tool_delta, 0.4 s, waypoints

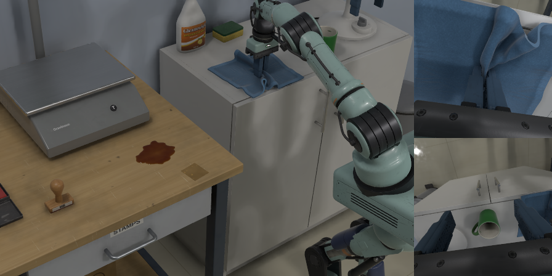R 500 893 1874, 0 100 0, -81 0 -59, 94. L 197 1124 1869, 0 100 1, -81 0 -59, 8. Camera 1941, 2 60 80, 100 -3 0

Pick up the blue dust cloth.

R500500500 L510517448499500501496
